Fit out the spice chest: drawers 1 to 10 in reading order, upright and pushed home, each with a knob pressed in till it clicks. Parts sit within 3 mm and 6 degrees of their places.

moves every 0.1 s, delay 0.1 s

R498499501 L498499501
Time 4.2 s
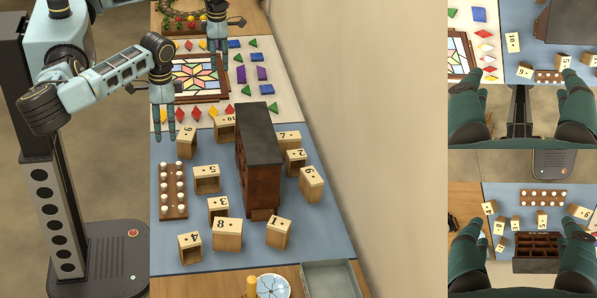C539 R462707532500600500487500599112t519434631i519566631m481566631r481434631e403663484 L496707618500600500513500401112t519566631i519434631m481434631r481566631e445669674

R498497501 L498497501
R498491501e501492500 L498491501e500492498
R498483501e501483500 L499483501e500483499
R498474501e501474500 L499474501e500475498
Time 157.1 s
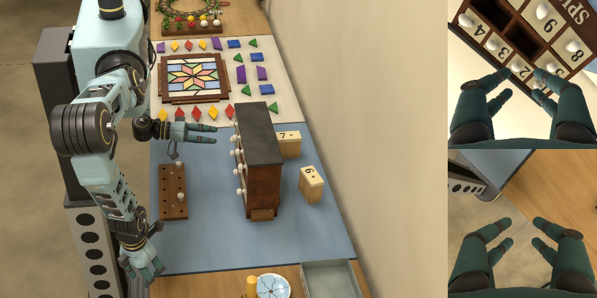C539 R452766452506599508579500439030t518477631i519523631m481523631r481477631e440637433 L492754576599514494494571570031t518524631i519476631m481476631r481523631e428718650

L494515506465504534500e505474533
L495516505468503535500e508474531
L496517503472501536500e509477526
L497517502477500535500e512479521
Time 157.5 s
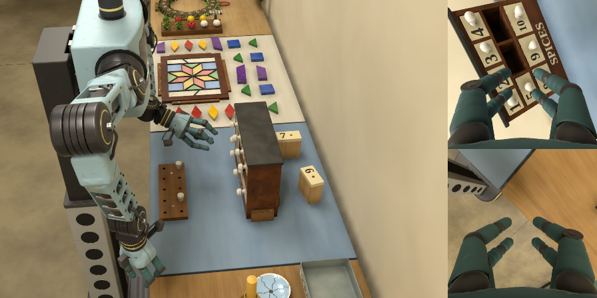C539 R452766452506599508579500439030t518477631i519523631m481523631r481477631e440637433 L489760577586545476465587535031t518524631i519476631m481476631r481523631e429710661

L497516501483499534500e516483515
L497515500487499532500
L496515499492498531500
L497515498497498530500
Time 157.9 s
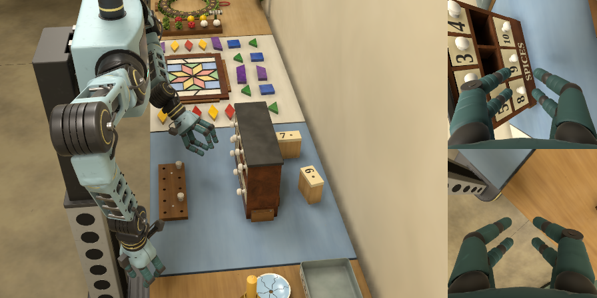C539 R452766452506599508579500439030t518477631i519523631m481523631r481477631e440637433 L488766577563568463432571515031t518524631i519476631m481476631r481524631e434704667

L496515496504496531500
L494515494510494531500
L492514491517491530500
L490512489524489527500e539529452
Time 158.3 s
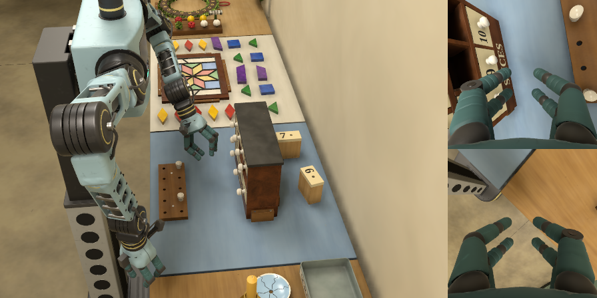C539 R452766452506600508579500439030t518477631i519523631m481523631r481477631e440637433 L486772576537587467410542511031t518524631i519476631m481476631r481524631e443705665

L487510487530486523500e537532438
L485508486533483519500e532531428
L484507486532481515500e523527427
L484507487529481512500e514520433
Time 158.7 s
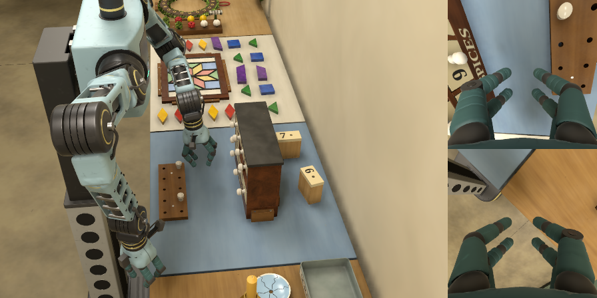C539 R452766452506600508579500439030t518477631i519523631m481523631r481477631e440637433 L482776573512599500401512504031t518524631i519476631m481476631r481524631e455715646

L487506491521483509500
L490505495513487506500
L494504498
L497502500502497501500
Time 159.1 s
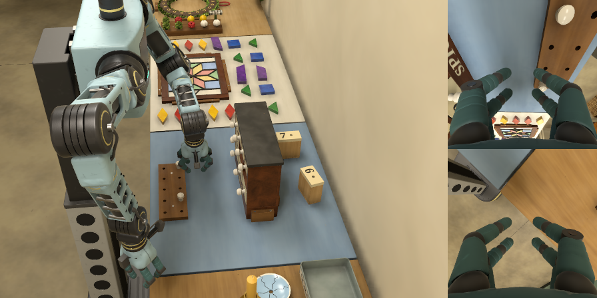C539 R452766452506600508579500438030t518477631i519523631m481523631r481477631e440637433 L478779569497596528401501486031t518524631i519476631m481476631r481524631e459720628

hold
hold
hold
hold
hold
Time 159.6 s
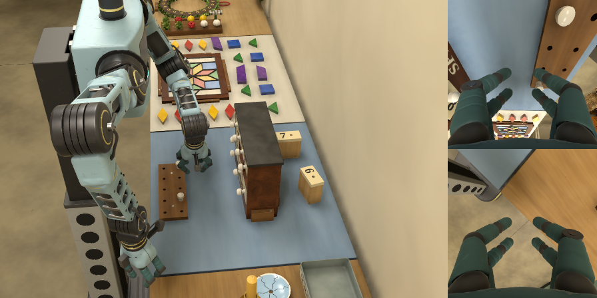C539 R452766452506599508579500439030t518477631i519523631m481523631r481477631e440637433 L477779569495595529401500483031t518524631i519476631m481476631r481524631e458721626

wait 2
B499500496
B498502485
B495504470
B492506455
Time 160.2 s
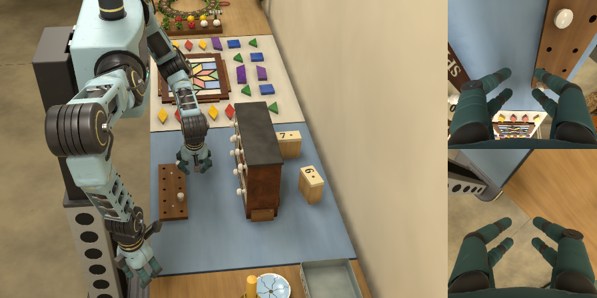C539 R449766451506600508577500436030t518477631i519523631m481523631r481477631e438637433 L477779568496595530401500486031t518524631i519476631m481476631r481524631e459721626

L497499501 B490507443
B489508434
B488509430
B488509429
